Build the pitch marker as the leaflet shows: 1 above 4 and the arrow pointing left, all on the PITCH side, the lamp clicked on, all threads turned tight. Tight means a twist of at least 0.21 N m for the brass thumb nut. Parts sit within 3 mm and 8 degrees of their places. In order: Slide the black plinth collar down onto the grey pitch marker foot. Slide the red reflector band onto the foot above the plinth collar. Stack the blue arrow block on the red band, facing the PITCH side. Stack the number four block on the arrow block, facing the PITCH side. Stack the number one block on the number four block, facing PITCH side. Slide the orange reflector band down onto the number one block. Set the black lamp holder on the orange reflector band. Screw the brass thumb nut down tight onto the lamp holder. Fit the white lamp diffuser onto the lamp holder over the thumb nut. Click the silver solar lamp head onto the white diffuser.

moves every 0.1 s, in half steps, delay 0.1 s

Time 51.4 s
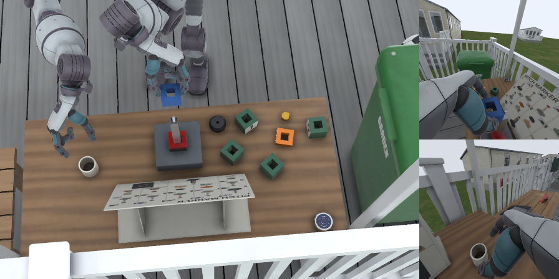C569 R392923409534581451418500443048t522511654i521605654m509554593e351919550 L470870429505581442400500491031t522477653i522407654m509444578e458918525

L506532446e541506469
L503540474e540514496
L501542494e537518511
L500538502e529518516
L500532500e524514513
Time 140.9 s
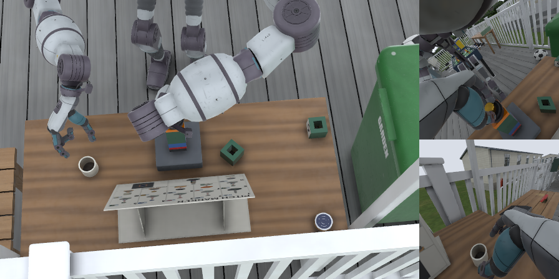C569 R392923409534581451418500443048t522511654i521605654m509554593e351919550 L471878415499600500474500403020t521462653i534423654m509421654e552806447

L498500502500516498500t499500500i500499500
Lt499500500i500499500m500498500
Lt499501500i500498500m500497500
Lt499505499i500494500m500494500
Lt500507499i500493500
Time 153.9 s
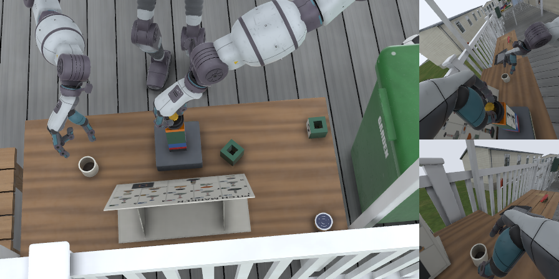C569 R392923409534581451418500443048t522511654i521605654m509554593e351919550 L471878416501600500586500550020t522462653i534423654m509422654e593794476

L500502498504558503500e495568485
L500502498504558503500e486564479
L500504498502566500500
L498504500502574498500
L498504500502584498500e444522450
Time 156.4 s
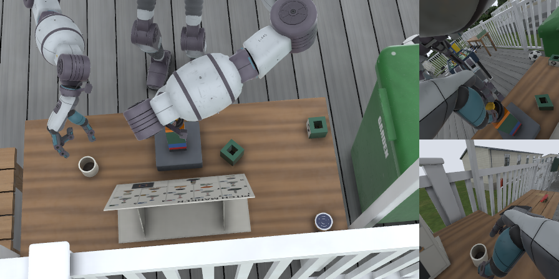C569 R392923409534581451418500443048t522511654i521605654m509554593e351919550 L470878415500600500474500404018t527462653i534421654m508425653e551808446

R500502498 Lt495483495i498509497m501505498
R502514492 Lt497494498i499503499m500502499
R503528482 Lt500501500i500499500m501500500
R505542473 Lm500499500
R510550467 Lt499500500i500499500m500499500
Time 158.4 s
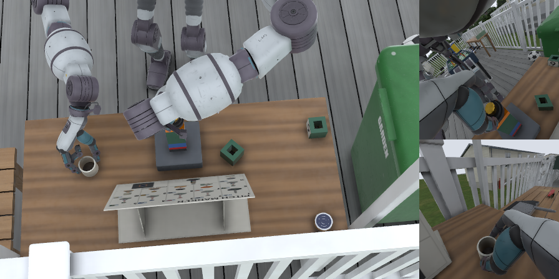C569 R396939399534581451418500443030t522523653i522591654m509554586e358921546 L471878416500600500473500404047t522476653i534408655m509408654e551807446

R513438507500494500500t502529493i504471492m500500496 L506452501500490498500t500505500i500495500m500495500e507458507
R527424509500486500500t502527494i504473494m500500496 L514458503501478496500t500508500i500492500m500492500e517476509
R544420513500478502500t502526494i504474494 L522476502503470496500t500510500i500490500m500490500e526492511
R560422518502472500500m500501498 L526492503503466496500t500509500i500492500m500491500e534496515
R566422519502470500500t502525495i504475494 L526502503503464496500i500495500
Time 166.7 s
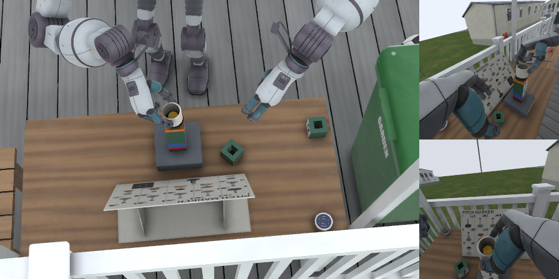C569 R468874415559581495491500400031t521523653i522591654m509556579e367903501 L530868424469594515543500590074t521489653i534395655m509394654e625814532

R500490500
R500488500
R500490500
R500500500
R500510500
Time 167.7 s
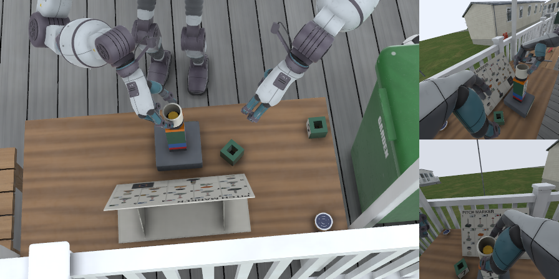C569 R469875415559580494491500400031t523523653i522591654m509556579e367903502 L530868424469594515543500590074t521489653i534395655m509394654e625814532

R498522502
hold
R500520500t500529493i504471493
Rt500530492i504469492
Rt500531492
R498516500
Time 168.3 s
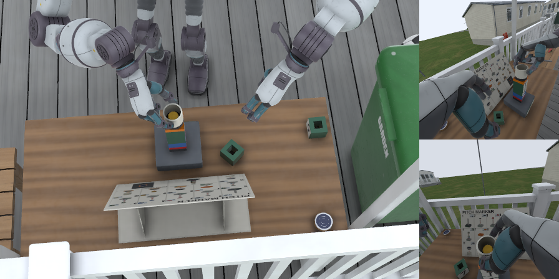C569 R468876415560580494491499400030t525523653i523592654m509556579e367904503 L530868425469594514543500590074t521489653i534395655m509394654e625814532

R498510500
R498504500
R498498500
R498494500t500529493i504470493
R498494502
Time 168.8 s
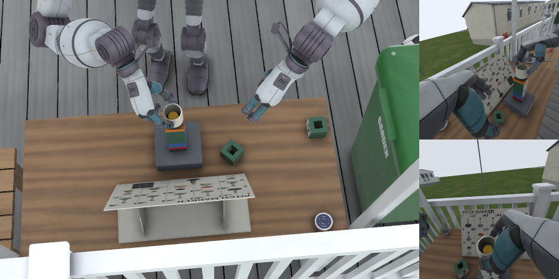C569 R469876415559580494491500400030t524523653i522592654m509556579e367903502 L530868424469594515543500590074t521489653i534395655m509394654e625814532

Rt501527494i504472494
Rt501526495i504474494
Rt501524495i503475494
Rt501523496i503477495
Rt501523495 Lt500503501i499496501m500506498
Lt500510501i495488501m499526488
Lt500518500i493481500m498542466
Lt500520498i491485498m500540449
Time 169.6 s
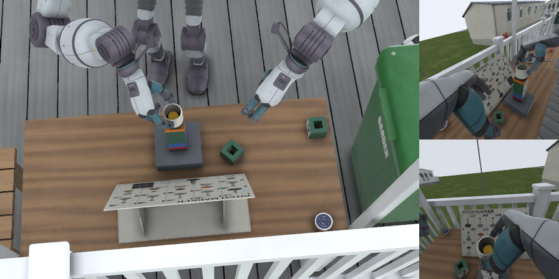C569 R469875415559581494491500400031t523523653i522592655m509556579e367903502 L530868424469594515543500590076t521493654i532389656m508405650e625814532

Li493489497m497522459
Li494492497m500509476
Li497493497m501503494
Lm501501495
Lm501500496
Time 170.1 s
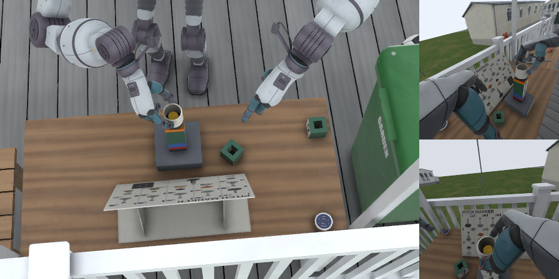C569 R469875415559581494490500400030t523523653i522592655m509556579e367903502 L530868424469594515543500590083t521513652i522373654m508446597e625814532

hold
Li500496499
hold
Rt502522495
Rt502521496i503478496 Lt500496501i500501500
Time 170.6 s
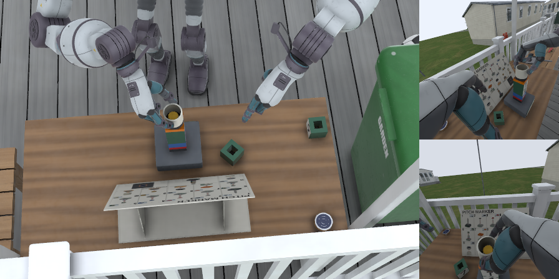C569 R469875415559581494490500400030t523523653i522592655m509556579e367903502 L530868424469594515543500590084t521513652i522373654m508446593e625814532

Rt501510499i501490499 L505504497500496500500t500492501i499505501
Rt499500500i499500500 L512510492502490502500t500490501i499507501
Rt500499500i500501500 L522520484501482504500t500490500i500506499
L532532474499476504500t500490500i500505499
R498498500t500499500 L539540465499470506500t500490500i500505498
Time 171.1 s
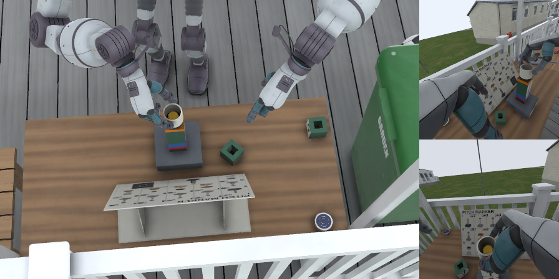C569 R469875415559581494491500400033t523521654i521594655m509556579e367903502 L532870422467593513536500593067t521502653i521383656m508446593e626815533

Rt500499500i500500499 L543542459498464508500t500495500i500506499
R494496499t500495500i500504500m500500501 L547544458498462508500t500495500i500503500
R487490502t499492500i500509500m500499507 L547546460499462506500t500496500i500505500
R473480503t499491500i500510500m500498509 L547546460499462506500t500496500i500505500
R458470504t499500500i499500500m500499509e466482495 L545546460499462506500t500487500i501514500m500500497
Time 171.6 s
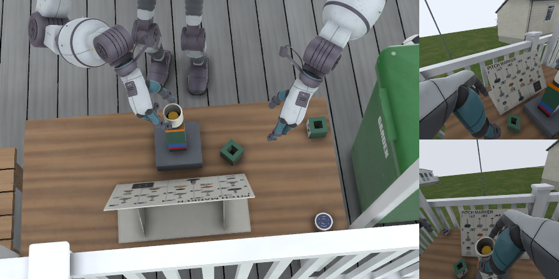C569 R467874415559581495491500400040t523517654i522599655m509555581e366903502 L544882411458591501505501600053t521492653i521391655m508446593e626816534

R440462503t499500500i499500500m500500507 L545544458497462506500t500499500i500501500m501500500
R424462503t499498500i500502500 L545544460497462506500m500500501
R412472501 L545546460497462506500
R405486498m500500501 L545546460497462506500
R401498495 L545546458495460505500i500499500
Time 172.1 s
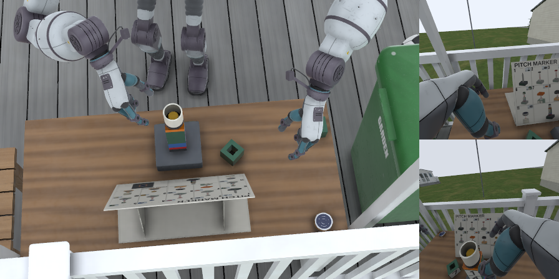C569 R447865416559581494490500400047t521511654i521605655m509554592e351897505 L557895398454588484467500595048t522489653i521395655m508446593e625816529

R401500495 L543546457495460505500e493496464
R401500495 L543544459495462505500e488496459
R401500495 L543542457493462503500e486496455
R403502495 L545548460493462503500e485504454
R407500494 L541544457491462502500
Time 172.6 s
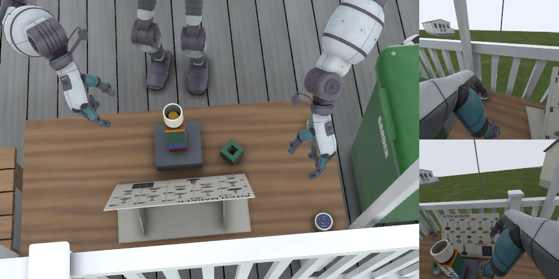C569 R423865415559581494491500400048t521511654i521605655m509554592e337895515 L568907387458584467439501579049t521489653i521394655m508446593e622816521

R423500495 L541544459493460503500
R444500497 L541546457493460503500
R468500498 L543546457493462505500
L543546457493462505500
L541544459493462503500
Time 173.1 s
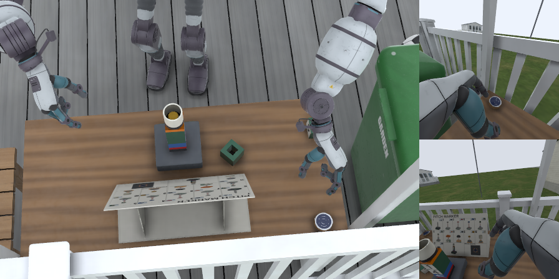C569 R405865414559581494491500400048t521511654i521605655m509554592e328892522 L580919375468580449416501554049t521489653i521394655m508446593e617820507

R502500500 L534540462494466501500
L527532469496472501500
L519520477496480501500e481526472
L511512488498488500500e490522488
hold
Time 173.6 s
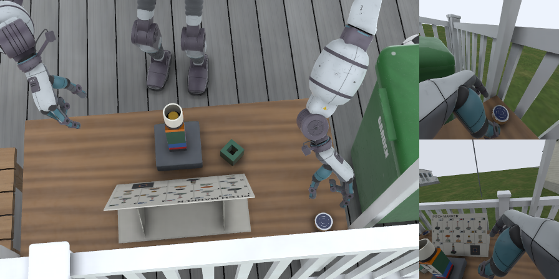C569 R405865414559581495491500400048t521511654i521605655m509554592e328892522 L589928366481577439404500529049t521489653i521394655m508446593e610826495

hold
hold
L500500500
hold
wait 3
L496512491
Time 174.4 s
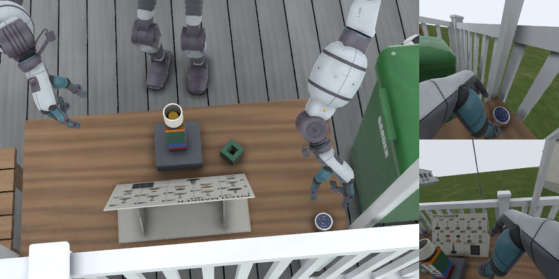C569 R405865414559581495491500400048t521511654i521605655m509554592e328892522 L590929365483577439404500527049t521489653i521394655m508446593e609827495

L492526480498498500500
R500502498 L488540469e474534468
L487546463e470542468
L488544465e471544472
L492536470t500498500i500502500e474542479
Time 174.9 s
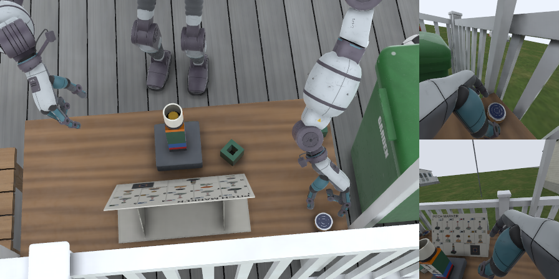C569 R405865414559581495491500400048t521511654i521605655m509554592e328892522 L587937359483577438403500526049t521489653i521394655m508446593e604834489

L494526478t500494500i500505500e482534488
L494516487t500491500i500508500e489524496
L503508494t500490500i500510500e496516501
L507502495t500489500i501511500e499510504
L504502499t500499500i500503500
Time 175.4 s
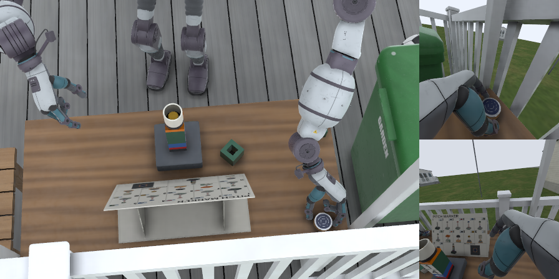C569 R405865414559581494491500400048t521511654i522605655m509554592e328892522 L586943354483577438403500526037t521481653i521402655m508446593e600842486

Lt500489498i501512498m500500497
Lt502476495i503524495m500501496
Lt503467492i505532492m500500496
Lt503469492m500500496
Lt503466491i505534491m500500496
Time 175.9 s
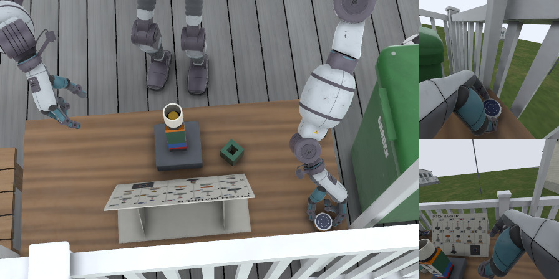C569 R405865414559581495491500400048t521511654i521605655m509554592e328892522 L587943354483576438403500526030t521477653i522407654m508446589e600842486

L500496500m500500496
L502480500m500500496
L498460502
L481440513500504502500t503469492i505532492m500500496
L464430526500510502500t503470493i505530493
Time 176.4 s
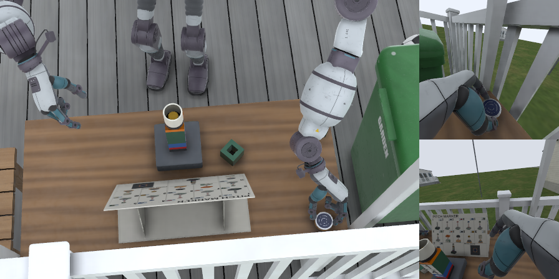C569 R405865414559581495491500400048t521511654i521605655m509554592e328892522 L587939354484576438403500526029t521476653i522407654m508446583e601841487

L445432540500516500500t502471493m500499497e534462535
L431442550500518500500t502472493i504529493e532464537
L425446552500520500500i503528493e529470538
L425448552502520500500t502473494
L425448551502520502500
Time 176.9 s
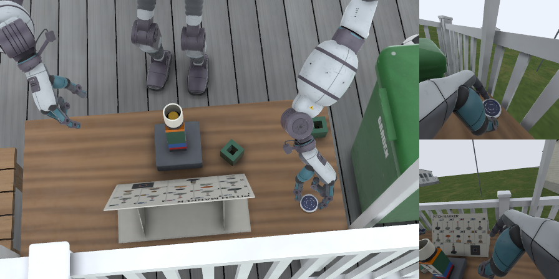C569 R405865414559581495491500400048t521511654i521605655m509554592e328892522 L571922365476576440408501539030t521476653i522407654m508445579e610832497

L425448551500522502500i504527494
L425446552500522502500
L425446552500520502500t503473494
L425446552500520500500e514478523
L425448552502522500500e512478521
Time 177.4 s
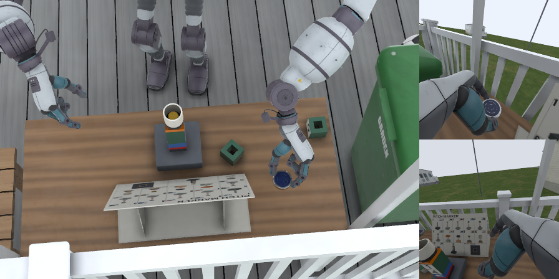C569 R405865414559581495491500400048t521511654i521605655m509554592e328892522 L551907380465576445416501555030t521477653i522407654m508445579e615827506

L423446552502522502500e510484520
L425448552502520502500e509488518
L425446552500520500500e508486514
L425446551500522500500e506486511
L423446550502522502500
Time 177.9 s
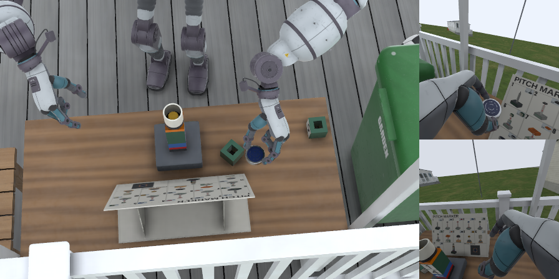C569 R405865414559581495491500400048t521511654i521605655m509554592e328892522 L530893394456577453428501569030t522477653i522407654m508445579e618822511

L423446552502520502500
L425448552500520500500
L425446551500520500500
L423446550502520502500
L423448550502520502500e495486485
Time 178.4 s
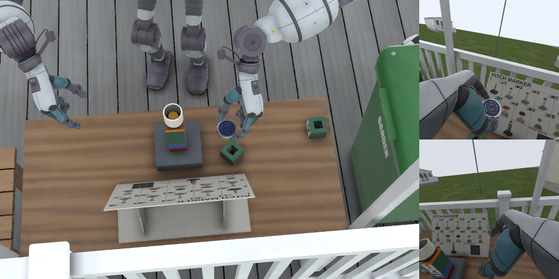C569 R405865414559581495491500400048t521511654i521605655m509554592e328892522 L509878409448577462442501581030t522477653i522407654m508445579e618820511

L427450549500520500500
L434452544500518500500
L448464535502514500500
L465474522502510500500
L484488511500506502500
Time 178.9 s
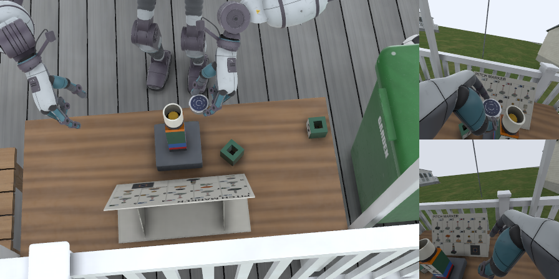C569 R405865414559581495491500400048t521511654i521605655m509554592e328892522 L491866422443577471455501589030t522477653i522407654m508445579e616818506

L495496503
hold
hold
L483500493
L464500485
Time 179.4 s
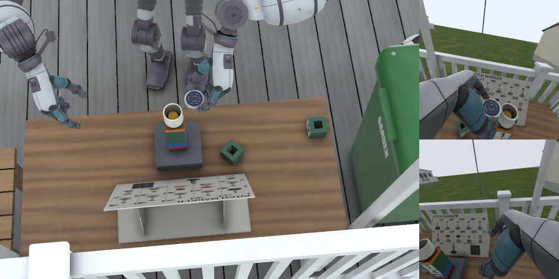C569 R405865414559581495491500400048t521511654i521605655m509554592e328892522 L489864424442576472458500591030t522477653i522407654m508445579e616818505

L446500475e462498432
L434502471
L443502477
L462506486
L483510495500500500500
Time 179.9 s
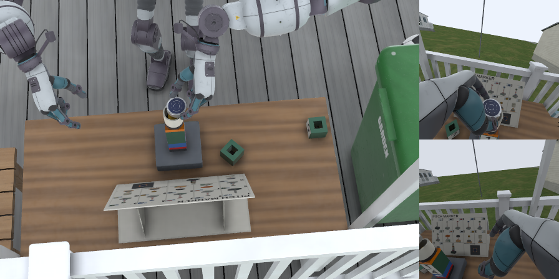C569 R405865414559581495491500400048t521511654i521605655m509554592e328892522 L475865418441576473458500591030t522477653i522407654m508445579e606818489

L496514499
L502516500
L500516500
L498516500
L500518500
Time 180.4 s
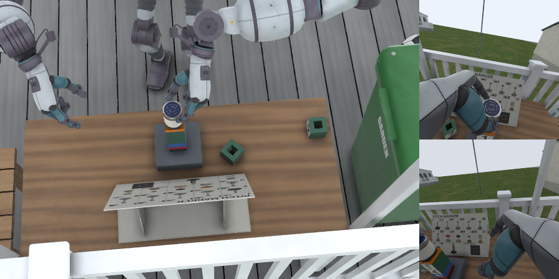C569 R405865414559581495491500400048t521511654i521605655m509554592e328892522 L473868417441576473458500591030t522477653i522407654m508445579e604820486

L500522500t501472493i504529493
L500526500
L498526500t500469492i504532492
Lt501467491i505533491e493498493
Li505534491
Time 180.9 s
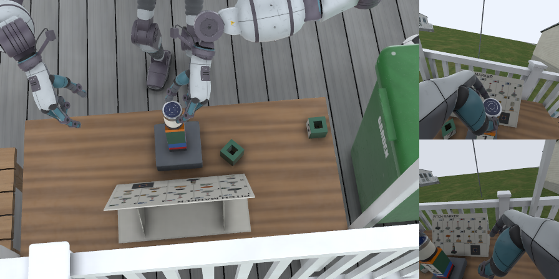C569 R405865414559581494491500400048t521511654i522605655m509554592e328892522 L473869417441576471458501591030t524476653i522407654m508445579e604822487

Lt500467491
hold
L496514497
L496506497
L496500497t500468492i504532492
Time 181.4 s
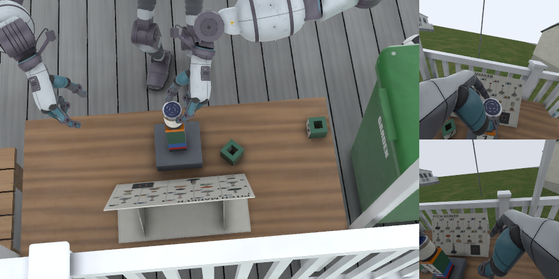C569 R405865414559581494491500400048t521511654i521605655m509554592e328892522 L473869417441576472458501591030t524476653i523407654m508445579e604820487

L496494499t501469492i504531492
L498494500t501470493i504530493
L498494500t502471493i504529493
Lt503472494i504528494
Lt503473494i504527494
Lt503480496i503520496
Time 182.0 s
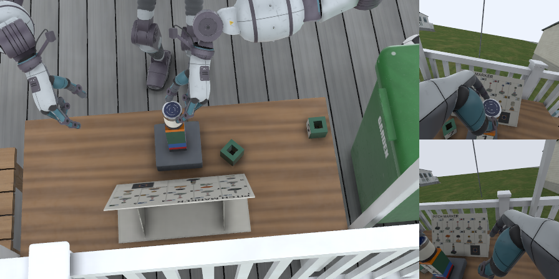C569 R405865414559581495491500400048t521511654i521605655m509554592e328892522 L473868417442576472458500591031t521477653i522407655m508445579e604820486

Lt501493499i501507499
Lt501500500i500499500
Lt501500500
Lt501500500
Lt500501500i500499500
L502502500t500503500i500498500
L507496504t500508500i500494500m500501504
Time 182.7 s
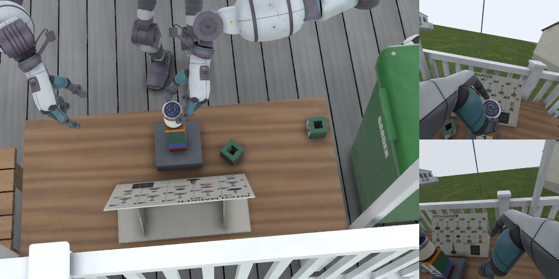C569 R405865414559581495491500400048t521511654i521605655m509554592e328892522 L473868417441576472458500591035t521480653i521404655m508445579e604820486

L515490507t500509500i500491500m500500507
L528480514t500508500i500491500m500500507
L541470518t500499500i500499500m500500508
L557460521t500501500i500499500m500500506
L571456524t500504500i500496500m500500505
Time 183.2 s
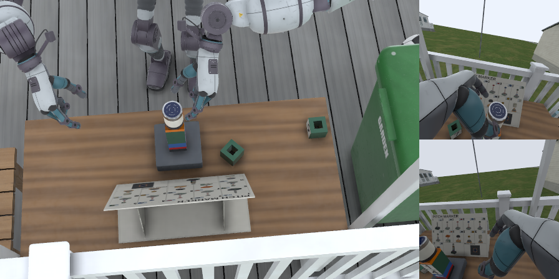C569 R405865414559581495491500400048t521511654i521605655m509554592e328892522 L480862420442576472458500591046t521487653i521396655m508446589e609818493

L582462520i500496500
L587472513
L588478507
L582480506
L564484504
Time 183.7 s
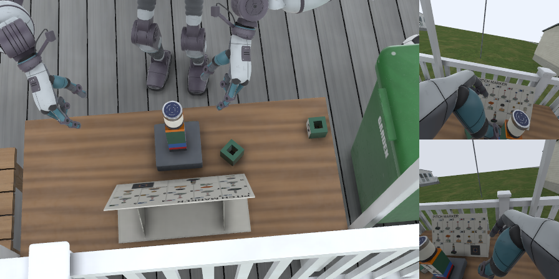C569 R405865414559581494491500400048t521511654i521605655m509554592e328892522 L502854424442576472458500591052t521492653i521392655m508445593e622815519

L542490502
L520496500
hold
hold
hold
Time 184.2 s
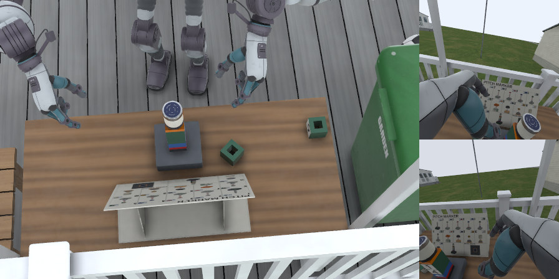C569 R405865414559581495491500400048t521511654i521605655m509554592e328892522 L510852425441576473458500591053t521492653i521392655m508445593e625814531

hold
hold
hold
hold
hold
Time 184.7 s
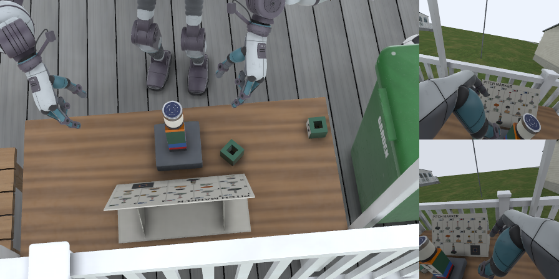C569 R405865414559581495491500400048t521511654i521605655m509554592e328892522 L510852425441576472458500591053t521492653i521392655m508445593e625814531

hold
hold
